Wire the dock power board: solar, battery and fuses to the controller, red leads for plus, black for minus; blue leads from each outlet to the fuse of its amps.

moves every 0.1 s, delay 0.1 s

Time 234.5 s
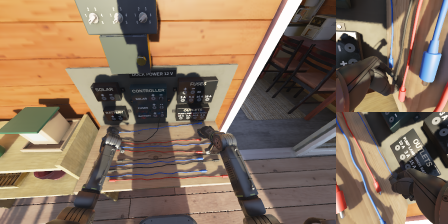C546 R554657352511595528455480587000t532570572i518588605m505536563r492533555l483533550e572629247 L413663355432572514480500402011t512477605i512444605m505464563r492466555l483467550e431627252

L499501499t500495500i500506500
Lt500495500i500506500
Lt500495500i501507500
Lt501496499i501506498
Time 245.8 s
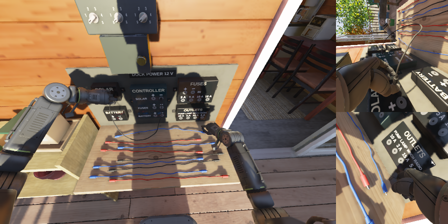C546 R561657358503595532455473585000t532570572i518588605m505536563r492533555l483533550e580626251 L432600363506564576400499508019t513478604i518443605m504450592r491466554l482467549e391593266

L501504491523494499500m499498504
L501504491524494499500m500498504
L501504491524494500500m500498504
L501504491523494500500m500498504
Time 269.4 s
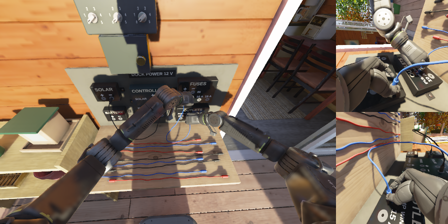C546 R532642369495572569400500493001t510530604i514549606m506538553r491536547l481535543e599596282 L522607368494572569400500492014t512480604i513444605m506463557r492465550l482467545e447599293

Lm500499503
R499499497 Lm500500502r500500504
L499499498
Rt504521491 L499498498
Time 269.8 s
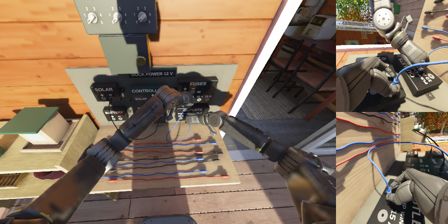C546 R532642369495572569400500493001t510530604i515549606m506538553r491536547l481535543e599596282 L522607368494572569400500492013t512478604i513443605m506463560r492466555l482467549e447599293

Lm500500501
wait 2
L499499498i502500500m499503500
Rt505522491i503477490 Lm499500503
Li502500500m499499505
Li502500500m500499505
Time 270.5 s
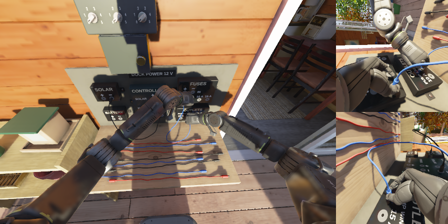C546 R532642369495572569400500493001t511530604i514549606m506538553r491536547l481535543e599596282 L522607368494572569400500492012t512478604i515444605m505465562r492466555l482467549e447599293

Li502500500m500498505
Li502500500m500498505
Lm500498505
Rt506522491 Lm500497505
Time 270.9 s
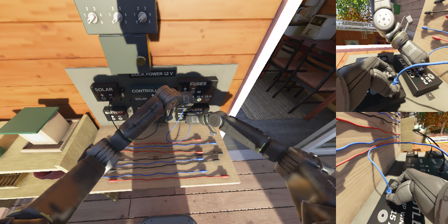C546 R532642369495572569400500493001t510530604i513549606m506538552r491536547l481535543e599596282 L522607368494572569400500492013t512478604i517444605m505462569r492466555l482467549e447599293

Lm500497505
Lm499497505
Lm499497505
Lm500496505
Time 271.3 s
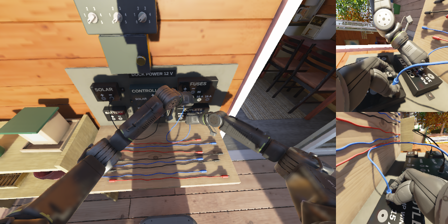C546 R532642369495572569400500493001t511530604i513549606m506538552r491536547l481535543e599596282 L522607368494572569400500492015t512478604i518444605m504459576r492466555l482467549e447599293

Lm501496505
Lm501496504
Rt507522491i504477490 L499499498501500500500m500497505
L499500497505500500500m500498505
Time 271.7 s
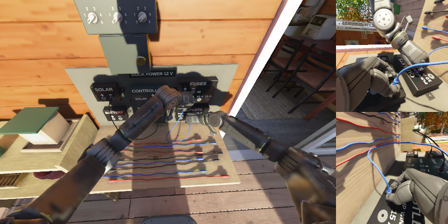C546 R532642369495572569400500493001t511530604i513549606m506538552r491536547l481535543e599596282 L522607368494572569400500492017t512478604i518443605m505454582r492466555l482467549e447599293

L499501495511501501500m499499505
L498503494516501501500m499499504
L497503493520501502500m499498504
L497503492522501502500m500498504
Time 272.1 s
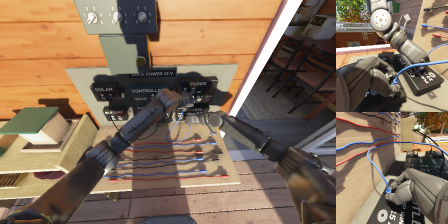C546 R532642369495572569400500493001t512530604i514549607m506538553r491536547l481535543e599595282 L522607367494566575400500492018t512478604i518443605m504452588r492466555l482467549e446601292

L498504491523501502500m500498504
L498504491524502502500m500498504
L498504491524502501500m500498504
L498504492523502501500m500498504
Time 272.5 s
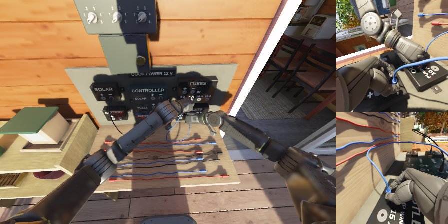C546 R532642369495572569400500493001t512530604i514549607m506538553r491536547l481535543e599596282 L522608366494544590400500494019t512478604i518443605m504449594r492466555l482467549e442609285

Rt507522490 L498503493520501501500m500498504
L499502494514501501500m500498504
L499500496m500497504
Lm500497504
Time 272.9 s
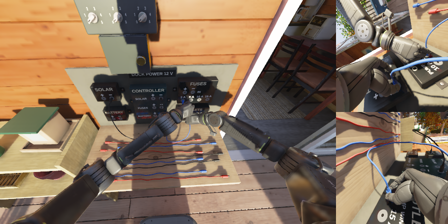C546 R533642369495572569400500493001t512530604i514549607m506538553r491536547l481535543e599596282 L521609364495526596400500495021t512478604i518443605m504446599r492466555l482467549e441613280

Lm500496503
Lm500496503
Lm500497503
Lt501494500i500507500m500507501
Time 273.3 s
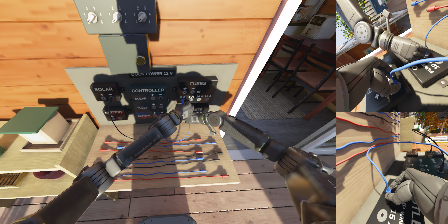C546 R532642369495572569400500493001t512530604i514549607m506538553r491536547l481535543e599596282 L521609364495524597400500495023t512478604i518443605m504442603r492466555l482467549e441614280

Lt502487500m499507501
Li500507500m499508500
Rt508522491 Li500507499m500509499
Li500506499m501508499
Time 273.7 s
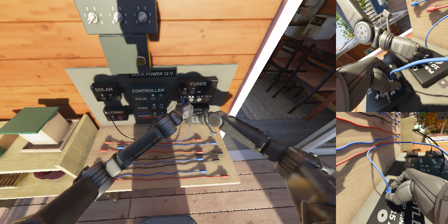C546 R532642369495572569400500493001t512530604i514549607m506538553r491536547l481535543e599596282 L521609364495524597400500495007t514469604i518450605m503448605r492466555l482467549e441614280

Lt499496499
Lt499494499i500506499m501509497
Lt498492497i499508498m500512495
Lt498490497i499508498m500513494
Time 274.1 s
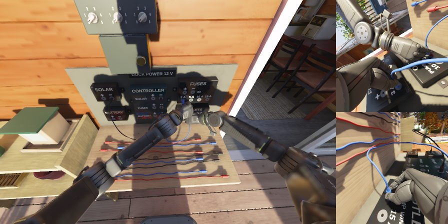C546 R532642370495572569400500493001t513530605i514549607m506538553r491536547l481535543e599596283 L521608364496524597400500495002t514468605i518455605m504453606r492466555l482467549e441614280

Lt498487495i499508497m501513492
Lt499484493m503513492
Lt500483493i500501499
hold
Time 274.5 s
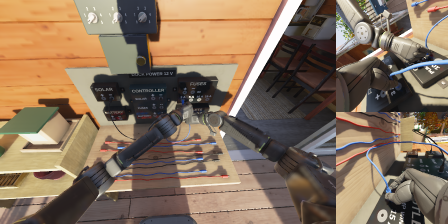C546 R532642370495572569400500493001t513530605i514549607m506538553r491536547l481535543e599596283 L522609364496524597400500496000t512468605i517460604m501455605r492466555l482467549e441614280

hold
hold
R499499499
hold
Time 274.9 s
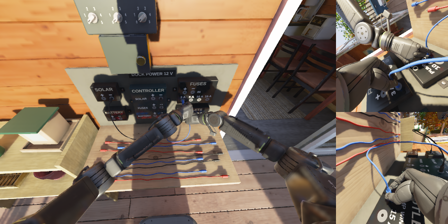C546 R532642370495572569400500493001t513530605i514549607m506538553r491536547l481535543e599596283 L522608364496524597400500496000t512467604i517458604m500454605r492466555l482467549e441614280

hold
hold
R499499499
hold
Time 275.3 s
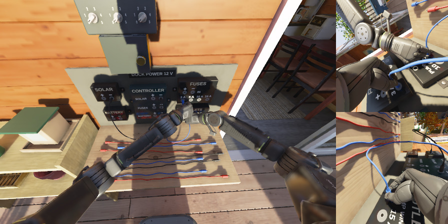C546 R532642370495572569400500493001t514530605i515549607m506538553r491536547l481535543e599596283 L521608364496524597400500496000t512467604i517458604m500454605r492466555l482467549e441613280

hold
hold
R499499499
hold
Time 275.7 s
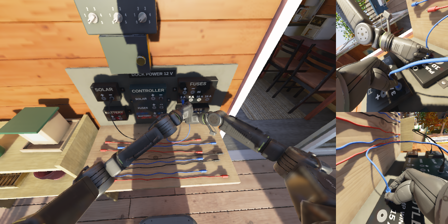C546 R532642370495572569400500492001t514530605i515549607m506538553r491536547l481535543e598596283 L521608364496524597400500496000t512467604i517458604m500454605r492466555l482467549e441613280

hold
hold
R499499498t505518493i502481492 L497499501
R500500497t502507498i500493498 L496497502
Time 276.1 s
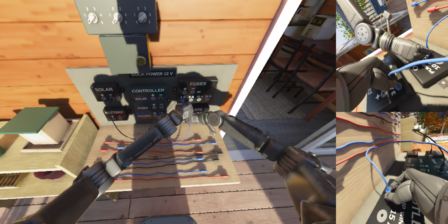C546 R532642370495572569400500492001t515530605i515549607m506538553r491536547l481535543e598596283 L521608364496524597400500496000t512467604i517458604m500454605r492466555l482467549e441613280

Rt500499500i500501500 L495497504
R500501498t500499500i501501500 L496497505t498497499i500497500m503503497
R499500500t501498500i501501500 L496498507500499500500t498496499i500496500m503505496
Rt500498500i500501500 L497499508t498495499i500496500m503507495
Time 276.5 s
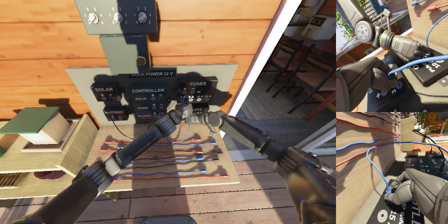C546 R532642370495572569400500493004t514528605i514552607m506538553r491536547l481535543e599596284 L521608365496524597400500496000t513466604i518457604m501453605r492466555l482467549e440613281

R499500501t500495500i499505499m500500501r500500501l500500501 L497500508t498494499i500496502m502511494
Rt499494500i499506499m500499505r500499503l500499503 Lt499492498i500498502m502512494
Ri499504499r501497504 Lt499489497i499501501m502511495
Rm500500505r500499504l501498504
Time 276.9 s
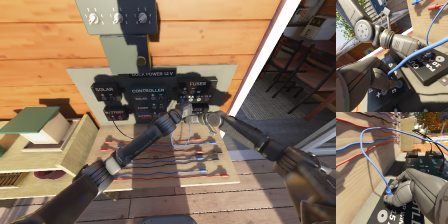C545 R532642371495572569400500493012t514522605i513557606m506537556r491535549l481534545e598596284 L521607366496524597400500495000t512469605i517459603m503454604r492466555l482467549e441613282

Rt499500500m500500505l501499502 Lt499494497i500496502m501504499
Rm500500502r500500502 Lt500490495i501493503
Ri499499500m500500502r500500502l500500501 Lt500489494i501491504m501504499
Rm500500502 Lt502485492i502490504
